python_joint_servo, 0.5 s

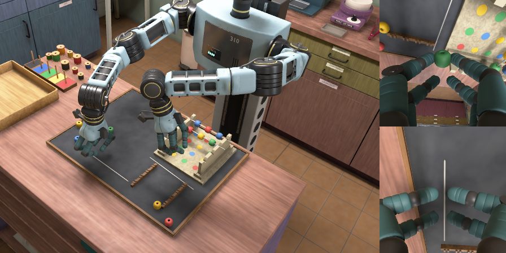R joints 79 9 -68 42 -114 91 30, 637 -128 42, 7 0 -100, -100 1 -7, 10, tips 19 -13 109, 19 13 108, -19 13 108, -19 -13 108. L joints 108 10 -109 67 -76 103 -112, 521 113 138, -10 36 -93, -96 -27 0, 18, tips 19 17 131, 19 -18 131, -19 -12 130, -19 14 129. Torso joints 685. Base. Camera 1174 576 949, -62 -41 -67, -61 79 8
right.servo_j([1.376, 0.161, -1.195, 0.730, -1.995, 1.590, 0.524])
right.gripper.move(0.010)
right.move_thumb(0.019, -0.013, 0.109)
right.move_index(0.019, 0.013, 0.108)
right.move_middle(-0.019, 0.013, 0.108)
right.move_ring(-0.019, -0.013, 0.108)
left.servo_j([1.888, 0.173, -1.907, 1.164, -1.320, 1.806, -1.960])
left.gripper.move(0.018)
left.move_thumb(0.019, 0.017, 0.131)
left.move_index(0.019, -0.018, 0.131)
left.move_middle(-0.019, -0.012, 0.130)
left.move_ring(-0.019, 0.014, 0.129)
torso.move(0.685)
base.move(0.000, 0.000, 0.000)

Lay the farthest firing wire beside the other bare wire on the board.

right.servo_j([1.368, 0.159, -1.198, 0.727, -1.997, 1.579, 0.523])
right.move_index(0.019, 0.013, 0.109)
right.move_middle(-0.019, 0.012, 0.109)
right.move_ring(-0.019, -0.013, 0.109)
left.servo_j([1.870, -0.058, -1.821, 1.186, -1.233, 1.828, -1.684])
left.gripper.move(0.003)
left.move_thumb(0.019, 0.012, 0.129)
left.move_index(0.019, -0.011, 0.129)
left.move_middle(-0.019, -0.011, 0.129)
left.move_ring(-0.019, 0.012, 0.129)
